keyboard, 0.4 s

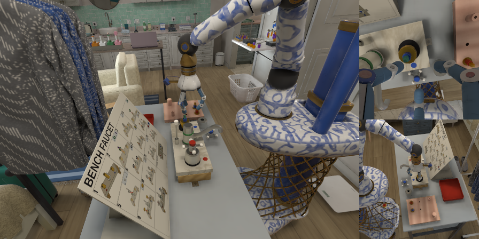R 26 383 668, 1 100 -1, 59 0 81, 58, tips 0 -37 147, 32 18 147, -32 18 146. Base. Camera 536, -2 56 83, 100 4 0

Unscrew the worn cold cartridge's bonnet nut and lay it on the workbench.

> a20 f28 s20 e34
